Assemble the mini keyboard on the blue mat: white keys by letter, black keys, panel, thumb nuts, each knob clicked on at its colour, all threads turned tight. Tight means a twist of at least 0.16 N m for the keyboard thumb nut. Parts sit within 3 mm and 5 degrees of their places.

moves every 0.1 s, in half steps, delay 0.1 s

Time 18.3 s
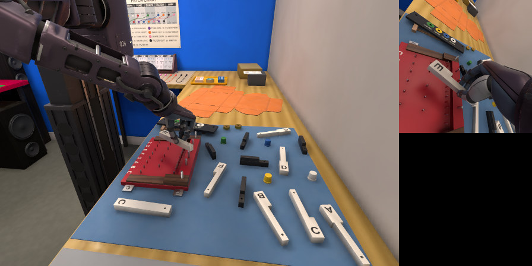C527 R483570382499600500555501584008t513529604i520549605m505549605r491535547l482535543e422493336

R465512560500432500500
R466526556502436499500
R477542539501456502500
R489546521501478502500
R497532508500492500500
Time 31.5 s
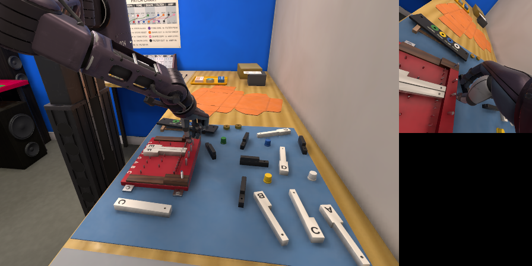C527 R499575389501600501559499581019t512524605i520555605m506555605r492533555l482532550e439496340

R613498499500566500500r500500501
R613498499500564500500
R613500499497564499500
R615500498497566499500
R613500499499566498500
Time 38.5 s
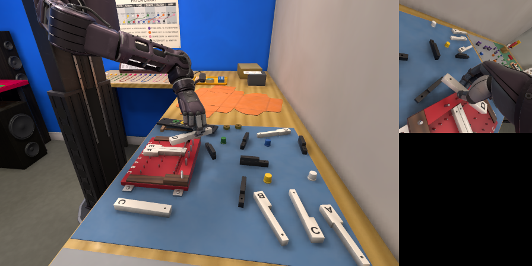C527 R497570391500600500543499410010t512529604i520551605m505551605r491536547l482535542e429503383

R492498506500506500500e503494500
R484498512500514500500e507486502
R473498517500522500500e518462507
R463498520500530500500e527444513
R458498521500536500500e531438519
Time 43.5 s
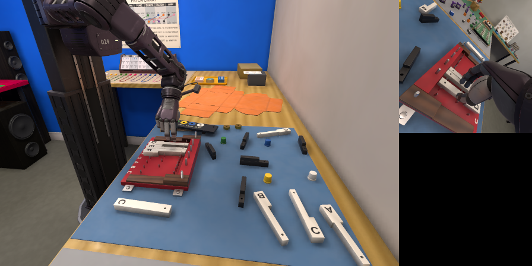C527 R478577400499600500486500401020t513523605i520555605m506556605r491534552l481533546e443487394

R562454506499474498500r500500502l501500501
R566470506499474498500r500500502l501500501
R554488505500480500500l500500501
R528498504500488500500l500500501
Rl500500501
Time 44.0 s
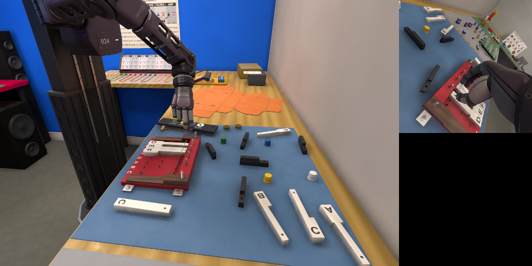C527 R491571401499600500504500400021t513523605i520556605m506556605r491534555l482533548e445484398

R500498503l500500501
Rl500500501
hold
Rl501500501 B502502500
B509508500
B519518501
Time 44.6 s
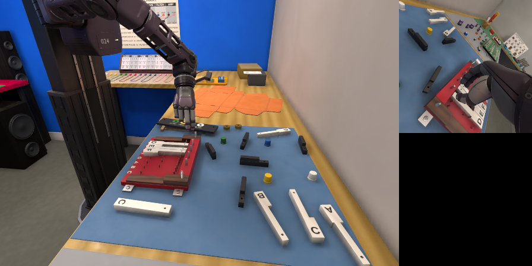C527 R492570401500600500504500400021t513523605i520556605m506556605r491534555l482533549e447484399

B529527501
B537535501
R507502502500500500500 B543541501
B546544502
R500500500 B547544502
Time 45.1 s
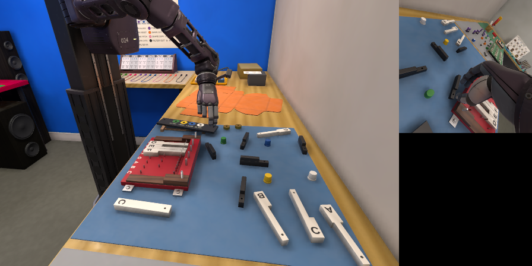C527 R515570410500600500505500400021t513523605i520556605m506556605r491534555l482533550e473484408

B545542502
B541539501
B535534501
B527526501
B518517501
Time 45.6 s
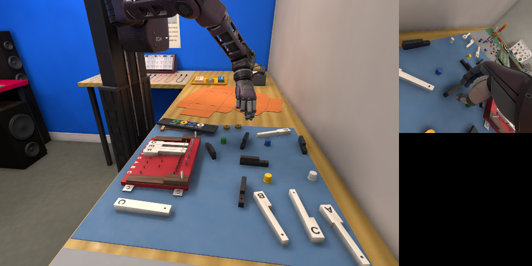C527 R544571422500600500505500400021t513523605i520556605m506556605r491534555l482533550e499484418

B508508500
hold
hold
hold
hold
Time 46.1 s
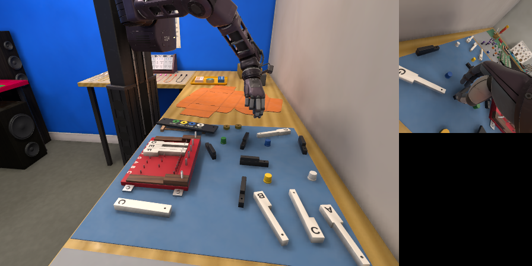C527 R547570423500600500505500400021t513523605i520556605m506556605r491534555l482533550e501484419

hold
hold
hold
R518498504500492500500
R540502508500484500500
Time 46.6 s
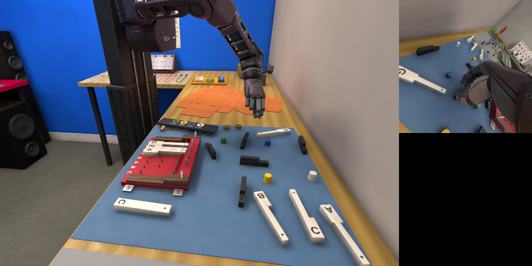C527 R548571423500600500505500400021t513523605i520556605m506556605r491534555l482533550e502484420

R563516511500476500500
R570532511499472498500
R550544508499480498500
R525546504499488498500
R504530502
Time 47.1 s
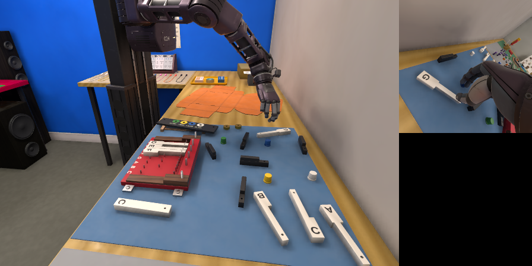C527 R561577425500600500523500403021t513523605i520556605m506556605r491534555l482533550e506493426

hold
hold
R500498503
hold
R501506502
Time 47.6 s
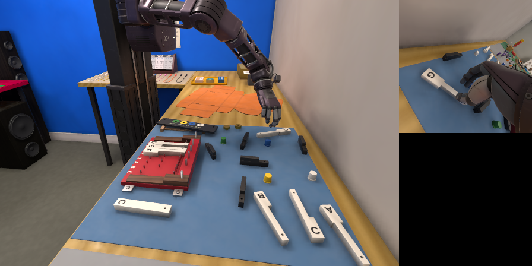C527 R561580425500600500524500403021t513523605i520556605m506556605r491534555l482533550e506495427

R501516502e496526498
R501528502501500502500e494540499
R501534502
R500530503
R499522506
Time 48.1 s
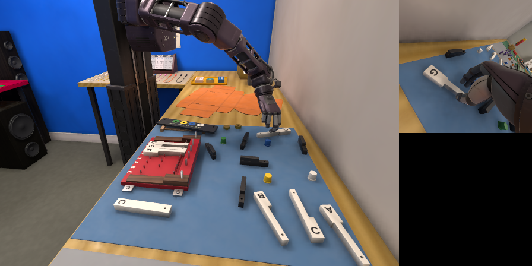C527 R562587425500600500524501403021t513523605i520556605m506556605r491534555l482533550e506502427

R500514503
Re496514498
hold
R498498501
hold
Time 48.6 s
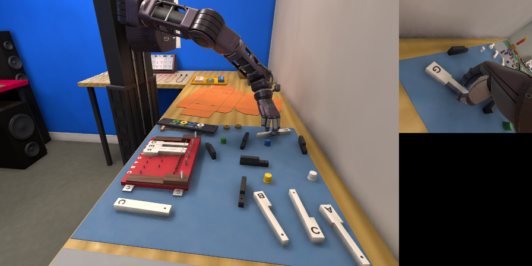C527 R562589425500600500524501403021t513523605i520556605m506556605r491534555l482533550e505504427

Rt500505500i500495500m500496500
R498500504499500498500
Rt500505500i500495500m500496500
Rt500505500i500495500m500495500
Rt500505500i500495500
Rt500500499i500499500m500495500
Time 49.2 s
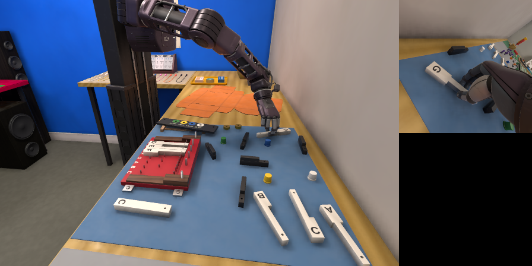C527 R562589425500600500524500403010t513528605i520550606m506550605r491534555l482533550e505504427

Rt500505498i500497499m499499499
Rt501512496i499495498m499497498r500500498l500500499
R498496501t502517494i499493497m499495497l500500498
R497476502m500494497r500500498
R496450501500496500500i499492497r500500498l501500498
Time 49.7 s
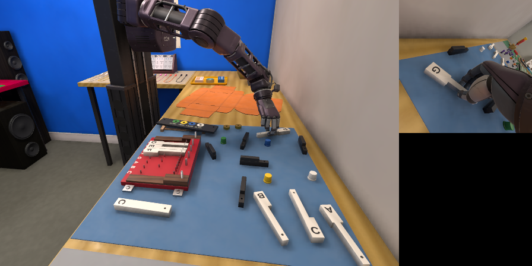C527 R562588425500600500524500403007t513530604i520549605m505550605r491534554l482533548e505503427

R484420495500484500500i498492497r500500498l501500498
R467406485500470500500m499493497r500500498e462414434
R447416474500454500500
R431440469500440500500t502514495r500500498l500500498
R424466466500432500500e391476404
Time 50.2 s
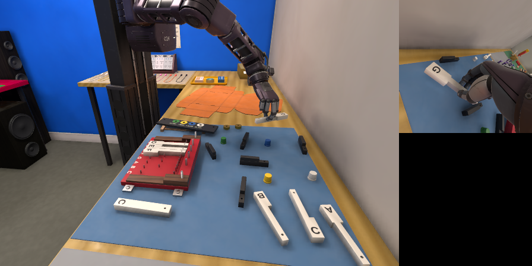C527 R552569420501600500552499414007t513530604i520549605m505550605r492534551l482533546e493486410

R425482468501430502500e373514407
R425492468501432502500r500501498l500501499e362532415
R424496466500432500500e360524436
R424500466500432500500e364520452
R424500466500430500500e369510466
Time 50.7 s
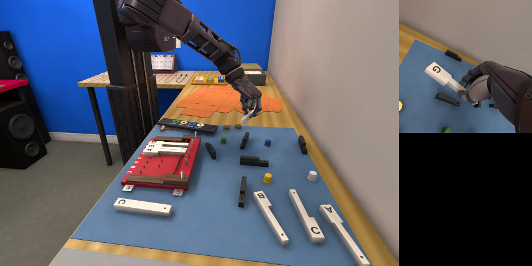C527 R536567412500600500588500453007t513530604i520549605m505549605r492535548l482534544e461490392

R424500466500430500500t501514495r500501499l500501499e379508479
R427500467500432500500e393502489
R435498471500440500500e413500496
R443498472500446500500
R447500474498448501500
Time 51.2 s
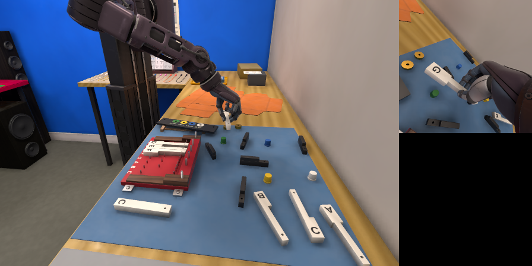C527 R518567404500600501600500506007t512530604i520549605m505549605r492536548l482535543e436490389

R448500476497448500500e452506505
R446500477500448500500
R441500476500444500500
R433498472500436500500
R429498470500432500500
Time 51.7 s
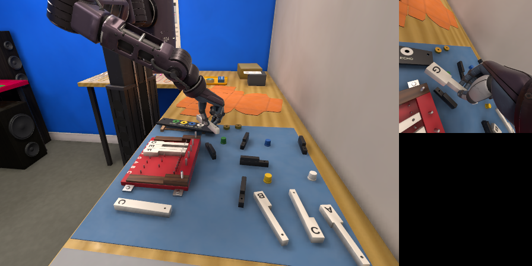C527 R504567396500600500587500549007t512530604i520549605m505549605r492536548l482535543e426492390

R428498468500430500500
R428502468500430500500
R427510467500430500500
R428522468500430503500
R431540469500432503500
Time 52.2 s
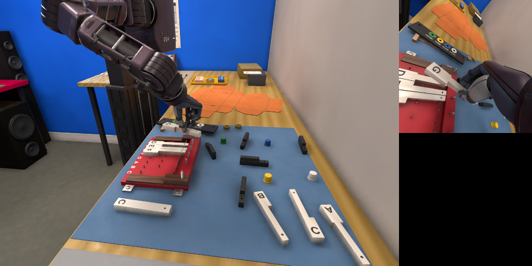C527 R485568388502600500545499589007t512530604i520549605m505549605r492536548l482535543e425493390

R442554475500444503500
R465556486498466501500
R485542496498484501500
R496522501
hold
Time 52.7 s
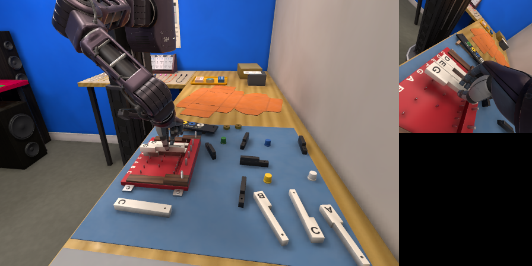C527 R475579383501600500514499599007t512530604i520549605m505549605r492536548l482535543e432497390

R498500501498500501500
hold
hold
R500500503
R498504501502500499500
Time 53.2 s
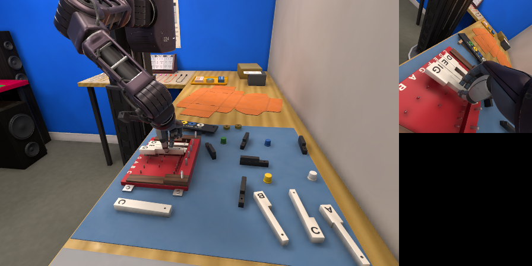C527 R475580383500600500513500599007t512530604i520549605m505549605r492536548l482535543e432497390

R498510501
R498514501
R501512502
R501512502
R501514502
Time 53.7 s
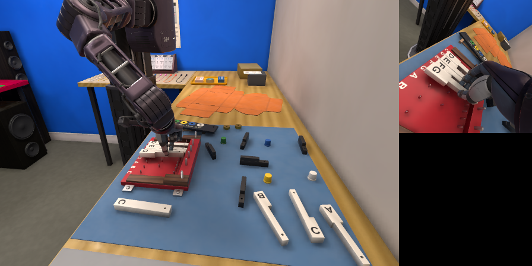C527 R475583383501600501513499599007t512530604i520549605m505549605r492536548l482535543e433498390

R500514503
R500510503
hold
hold
hold
Rt500507498i499496499m500496499
